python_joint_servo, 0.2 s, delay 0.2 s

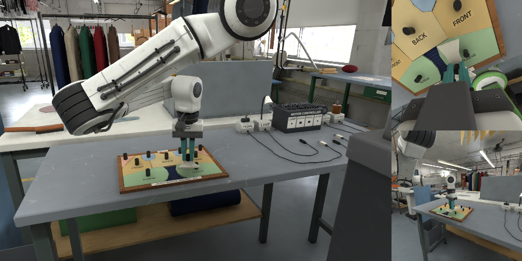R joints -82 61 113 130 -54 -92 -31, 580 26 927, 1 0 -100, -38 -92 0, 13. Torso joints 547. Base. Camera -170 281 1295, 88 -33 -33, -35 -94 1
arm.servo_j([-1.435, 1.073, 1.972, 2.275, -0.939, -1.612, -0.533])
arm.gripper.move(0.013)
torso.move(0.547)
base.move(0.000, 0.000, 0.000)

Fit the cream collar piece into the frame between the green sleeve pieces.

arm.servo_j([-1.602, 1.065, 2.007, 2.193, -0.906, -1.545, -0.508])
arm.gripper.move(0.000)
